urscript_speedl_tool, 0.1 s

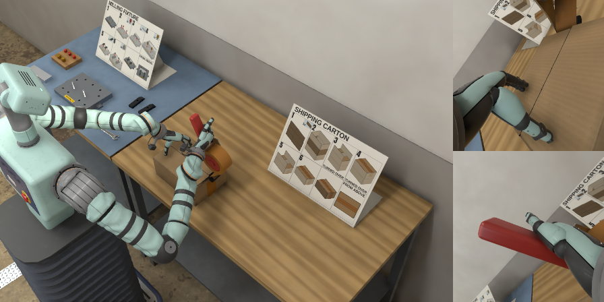R -166 1321 1377, -36 -16 92, 93 0 37, 0, tips 54 80 66, 18 35 69, 4 37 62. L -268 1527 1440, 4 100 2, -95 4 -31, 81, tips 11 11 103, 18 -89 104, 4 -89 106. Base. Camera 1643, -4 73 68, 100 5 0

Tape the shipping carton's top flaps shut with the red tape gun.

speedl(in_tool([-0.052, -0.057, 0.129, 0.03, -0.63, -0.25]), a=5) # right
rq_move(255) # right
set_thumb([0.000, 0.000, 0.000]) # right
set_index([-0.004, -0.007, -0.009]) # right
set_middle([0.000, 0.000, 0.000]) # right
speedl(in_tool([-0.003, 0.002, -0.001, 0.00, 0.00, 0.00]), a=5) # left
rq_move(0) # left
set_thumb([0.000, 0.000, 0.000]) # left
set_index([0.000, 0.000, 0.000]) # left
set_middle([0.000, 0.000, 0.000]) # left
set_base([0.000, 0.000, 0.00])
